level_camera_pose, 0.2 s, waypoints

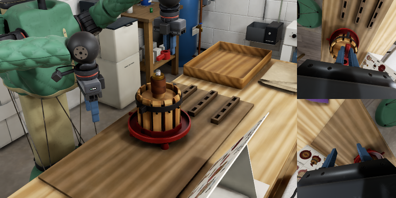R -189 514 843, 0 100 0, -41 0 91, 62. L 65 441 1151, 1 100 1, 83 0 -55, 14. Camera 1629, -2 49 87, 100 3 0
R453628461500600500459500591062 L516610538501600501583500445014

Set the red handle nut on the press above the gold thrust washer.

R453629461 L511607528500600500583500445000
